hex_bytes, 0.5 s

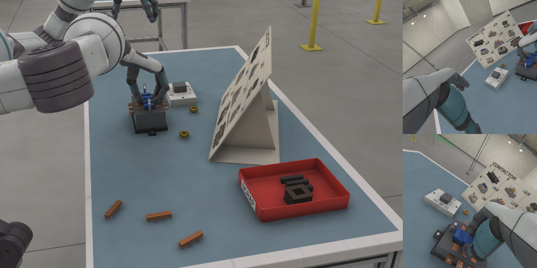R -167 591 1299, -1 100 1, 97 0 23, 25, tips 21 34 153, 29 79 154, 6 79 155. L -246 436 1653, 0 100 0, -99 0 15, 119, tips 21 14 152, 30 -130 154, 6 -130 154. Base. Camera 676, 0 49 87, 100 0 0

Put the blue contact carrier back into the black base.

80380276F800800800C117EE76582080286A8167FF84580F800800800800800800000800800800800800800800800800800800800
